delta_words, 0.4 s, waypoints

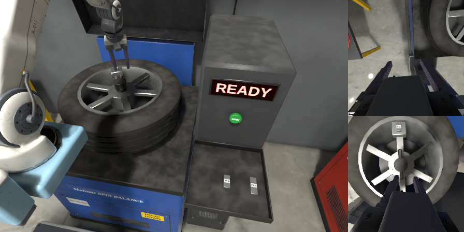R -225 450 780, -4 98 18, 98 0 20, 41. L -722 314 730, 0 100 0, 98 0 -19, 80. Camera 570, 0 69 72, 100 0 0

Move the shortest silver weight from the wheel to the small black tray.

R left 55 down 45 away 118 tipaway 6 ccw 6 tipleft 1 close 3 L right 0
